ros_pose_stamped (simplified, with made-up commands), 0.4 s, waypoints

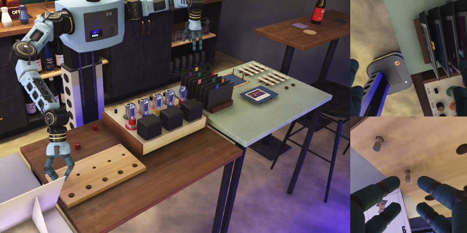R 588 -533 55, 38 -26 -88, 57 82 0, 19, tips 19 -17 131, 19 18 131, -19 18 131, -19 -18 131. L 372 399 305, 0 0 -100, 93 -37 0, 112, tips 19 66 131, 19 -66 131, -19 -66 131, -19 66 131. Base. Camera 1516 -935 952, -57 62 -54, 71 71 7
right_pose: {position: {x: 0.5878, y: -0.5329, z: 0.0548}, orientation: {x: 0.288, y: 0.927, z: -0.071, w: 0.229}}
right_gripper: {position: 0.0193}
right_thumb: {thumb_x: 0.0188, thumb_y: -0.0174, thumb_z: 0.1307}
right_index: {index_x: 0.0186, index_y: 0.0181, index_z: 0.1311}
right_middle: {middle_x: -0.0186, middle_y: 0.0176, middle_z: 0.1308}
right_ring: {ring_x: -0.0186, ring_y: -0.0177, ring_z: 0.1311}
left_pose: {position: {x: 0.3725, y: 0.3987, z: 0.3050}, orientation: {x: -0.829, y: -0.559, z: 0.001, w: 0.001}}
left_gripper: {position: 0.1117}
left_thumb: {thumb_x: 0.0186, thumb_y: 0.0661, thumb_z: 0.1310}
left_index: {index_x: 0.0186, index_y: -0.0661, index_z: 0.1310}
left_middle: {middle_x: -0.0186, middle_y: -0.0661, middle_z: 0.1310}
left_ring: {ring_x: -0.0186, ring_y: 0.0661, ring_z: 0.1310}
base: {forward: 0.0000, left: 0.0000, turn_left: 0.000}

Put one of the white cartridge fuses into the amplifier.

right_pose: {position: {x: 0.5920, y: -0.5359, z: 0.0429}, orientation: {x: 0.288, y: 0.926, z: -0.072, w: 0.231}}
right_index: {index_x: 0.0186, index_y: 0.0182, index_z: 0.1311}
right_middle: {middle_x: -0.0186, middle_y: 0.0177, middle_z: 0.1308}
right_ring: {ring_x: -0.0186, ring_y: -0.0174, ring_z: 0.1307}
left_pose: {position: {x: 0.3719, y: 0.3987, z: 0.3051}, orientation: {x: -0.829, y: -0.559, z: 0.001, w: 0.001}}
base: {forward: 0.0000, left: -0.0001, turn_left: 0.000}
